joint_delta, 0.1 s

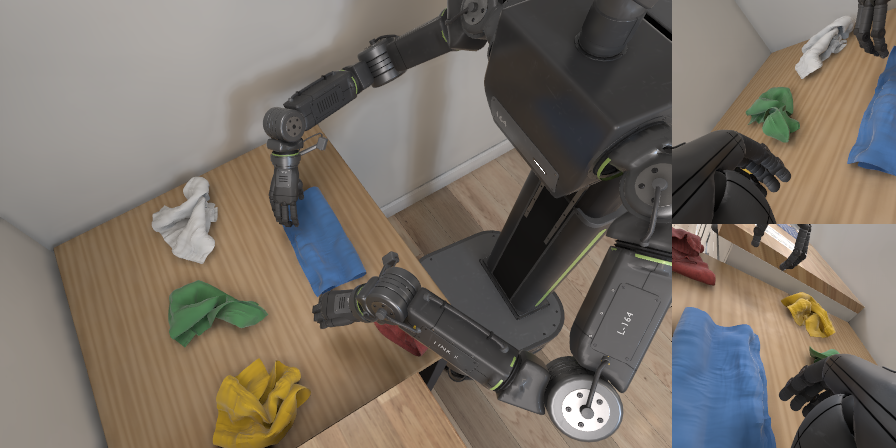R joints 27 40 -28 94 71 -69 -35, 515 -198 902, -3 6 -100, 54 84 4, 61, tips 13 2 105, 18 77 105, 3 76 105, -10 77 102, -23 77 91. L joints 47 39 -60 108 43 -65 34, 516 80 942, -4 -7 -100, -88 47 0, 50, tips 12 -8 105, 17 -71 106, 3 -70 105, -11 -71 102, -23 -73 92. Torso joints 793. Base. Camera 567 368 1802, -11 -48 -87, -92 38 -9

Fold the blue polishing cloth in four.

R539490436464554490387501i500500500m500500500r500500500l500501500 L501500500501501499500501t500500500i500500500m500500500r500500500l500500500 T499 B500500500
